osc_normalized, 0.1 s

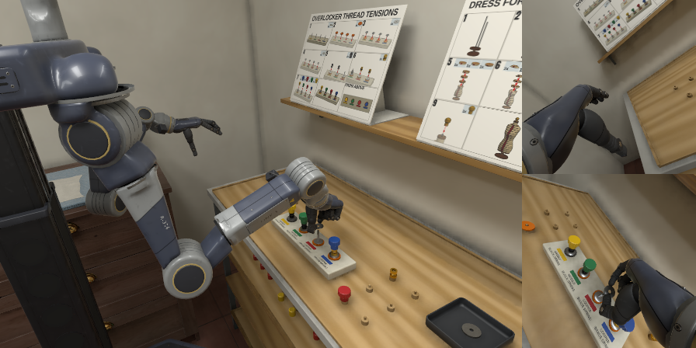R 522 -178 81, -2 8 -100, 87 50 3, 10, tips 18 29 107, 18 63 108, 7 45 63, -11 43 56, -22 42 51. L 399 351 201, 50 0 -87, -87 0 -50, 96, tips 15 12 123, 21 -106 124, 4 -106 125, -13 -107 122, -28 -104 102. Base. Camera 93 -819 589, 36 84 -41, 90 -43 -8

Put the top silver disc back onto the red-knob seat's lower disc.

[-0.001, 0.002, -0.027, 0.000, 0.000, 0.000, 1.00, 0.000, 0.000, 0.000, 0.000, 0.000, 0.000, 0.000, 0.000, 0.000, 0.000, 0.000, 0.000, 0.000, 0.000, 0.000, 0.000, 0.000, 0.000, 0.000, 0.000, 0.000, -1.00, 0.000, 0.000, 0.000, 0.000, 0.000, 0.000, 0.000, 0.000, 0.000, 0.000, 0.000, 0.000, 0.000, 0.000, 0.000, 0.000, 0.000, 0.000]
